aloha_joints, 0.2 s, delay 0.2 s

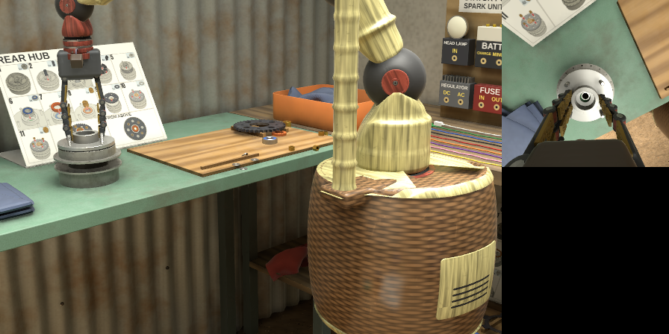R joints -46 27 21 69 0 62 69, 511 493 959, 0 0 -100, -39 -92 0, 56. Torso joints 153. Base. Camera -975 1071 1306, 79 -55 -27, -57 -82 -1
[-0.799, 0.476, 0.374, 1.209, -0.003, 1.080, 1.198, 0.43, 0.153, 0.000, 0.000, 0.000]

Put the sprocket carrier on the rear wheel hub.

[-0.798, 0.477, 0.374, 1.209, -0.003, 1.082, 1.197, 0.52, 0.153, 0.000, 0.000, 0.000]
